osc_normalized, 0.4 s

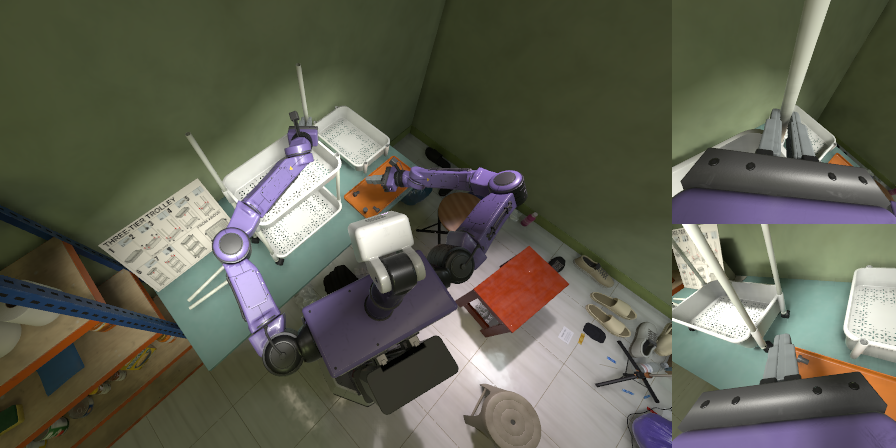R 554 -292 196, 63 63 -45, 71 -70 0, 0. L 715 -107 470, 83 -45 -32, -48 -88 0, 13. Base. Camera -36 136 1259, 40 -18 -90, -45 -89 -2

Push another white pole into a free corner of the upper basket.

[0.000, 0.000, 0.000, 0.000, 0.000, 0.000, 1.00, 0.000, -0.002, -0.030, 0.000, 0.000, 0.000, 0.99, 0.000, 0.000, 0.000]
